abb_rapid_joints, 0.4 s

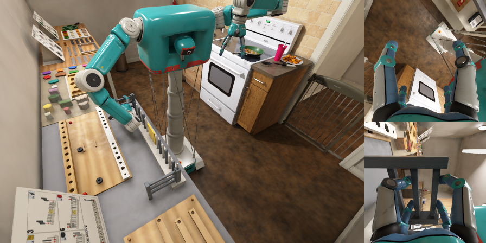R joints 44 60 -110 93 -60 101 75, 50 -406 132, -100 -3 0, -2 71 70, 64, tips 0 -39 123, 39 0 123, 0 38 123, -39 0 123. L joints 97 57 -63 122 -67 96 -2, 330 150 446, 0 0 -100, 0 -100 0, 126, tips 0 73 123, 73 0 123, 0 -73 123, -73 0 123. Torso joints 665. Base. Camera 943 -499 764, -62 37 -69, 50 87 3
T_ROB_R: MoveAbsJ [43.6,59.9,-109.6,92.8,-59.8,100.8,75.1], vmax, fine, tool0;
T_ROB_R: g_MoveTo 63.8;
T_ROB_R: Set_thumb [0.0,-38.7,122.7];
T_ROB_R: Set_index [38.9,0.0,122.6];
T_ROB_R: Set_middle [0.0,38.5,122.8];
T_ROB_R: Set_ring [-39.1,0.0,122.8];
T_ROB_L: MoveAbsJ [96.7,57.0,-63.0,122.0,-67.1,95.8,-1.7], vmax, fine, tool0;
T_ROB_L: g_MoveTo 126.1;
T_ROB_L: Set_thumb [0.0,72.7,123.1];
T_ROB_L: Set_index [72.8,0.0,123.1];
T_ROB_L: Set_middle [0.0,-72.8,123.1];
T_ROB_L: Set_ring [-72.8,0.0,123.1];
Set_torso [665.4];
Set_base [0.0,0.0,0.0];

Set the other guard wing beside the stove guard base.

T_ROB_R: MoveAbsJ [41.0,55.2,-109.4,85.2,-60.6,100.8,72.1], vmax, fine, tool0;
T_ROB_R: g_MoveTo 49.0;
T_ROB_R: Set_thumb [0.0,-16.9,115.9];
T_ROB_R: Set_index [7.9,-4.0,111.6];
T_ROB_R: Set_middle [-2.0,7.2,111.7];
T_ROB_R: Set_ring [-7.1,-4.0,111.8];
T_ROB_L: MoveAbsJ [96.6,57.1,-63.0,122.0,-67.1,95.8,-1.8], vmax, fine, tool0;
